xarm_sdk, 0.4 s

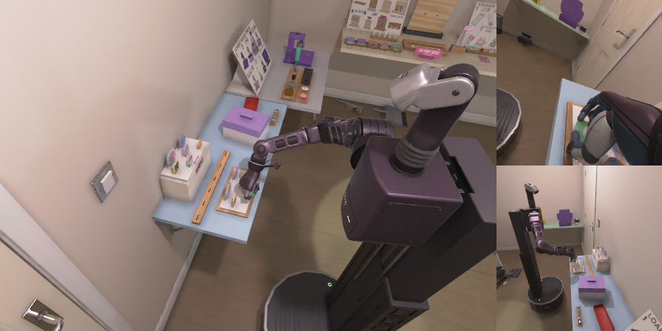R 365 -280 46, -15 11 -98, 57 82 0, 10, tips 14 23 91, 16 53 92, 5 38 53, -9 36 47, -18 35 43. Base. Camera 357 442 1019, 3 -67 -74, -100 -9 4
arm.set_servo_cartesian([364.5, -279.5, 45.6, 179.9, -10.4, 145.0])
arm.set_gripper_position(100)
arm.move_thumb(14.3, 23.1, 91.1)
arm.move_index(15.5, 52.8, 92.1)
arm.move_middle(5.3, 37.5, 53.2)
arm.move_ring(-8.7, 35.5, 47.4)
arm.move_little(-18.4, 35.2, 43.0)
base.move(0.0, 0.0, 0.0)

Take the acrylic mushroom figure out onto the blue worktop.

arm.set_servo_cartesian([362.8, -284.7, 68.2, 180.1, -10.4, 129.2])
arm.set_gripper_position(0)
arm.move_thumb(14.4, 31.5, 87.2)
arm.move_index(16.6, 43.3, 87.4)
arm.move_middle(5.3, 37.5, 53.1)
arm.move_ring(-8.8, 35.6, 47.2)
arm.move_little(-18.1, 35.2, 43.1)
base.move(0.0, -0.2, 0.0)
